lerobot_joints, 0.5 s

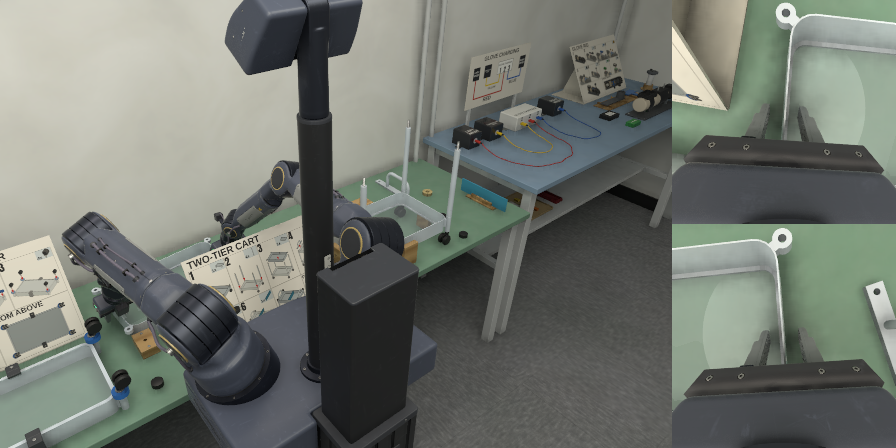R joints 3 88 2 49 129 -20 31, 718 -133 726, 47 4 -88, 10 -100 0, 40. L joints 11 80 0 62 109 -16 56, 680 239 726, 46 5 -89, 10 -100 0, 40. Torso joints 585. Base. Camera -630 420 1791, 67 -51 -55, -61 -80 -1
{"right_j1.pos": 2.7, "right_j2.pos": 88.2, "right_j3.pos": 2.1, "right_j4.pos": 48.6, "right_j5.pos": 129.1, "right_j6.pos": -20.4, "right_j7.pos": 31.0, "right_grip.pos": 37, "left_j1.pos": 10.5, "left_j2.pos": 80.0, "left_j3.pos": -0.2, "left_j4.pos": 62.3, "left_j5.pos": 109.4, "left_j6.pos": -15.6, "left_j7.pos": 55.8, "left_grip.pos": 37, "t1.pos": 584.8, "forward.pos": 0.0, "left.pos": 0.0, "turn_left.pos": 0.0}

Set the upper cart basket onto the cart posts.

{"right_j1.pos": 3.1, "right_j2.pos": 88.1, "right_j3.pos": 2.6, "right_j4.pos": 48.9, "right_j5.pos": 129.3, "right_j6.pos": -20.2, "right_j7.pos": 30.6, "right_grip.pos": 0, "left_j1.pos": 10.0, "left_j2.pos": 79.9, "left_j3.pos": -1.5, "left_j4.pos": 62.7, "left_j5.pos": 108.7, "left_j6.pos": -14.5, "left_j7.pos": 57.4, "left_grip.pos": 0, "t1.pos": 584.8, "forward.pos": 0.0, "left.pos": 0.0, "turn_left.pos": 0.0}
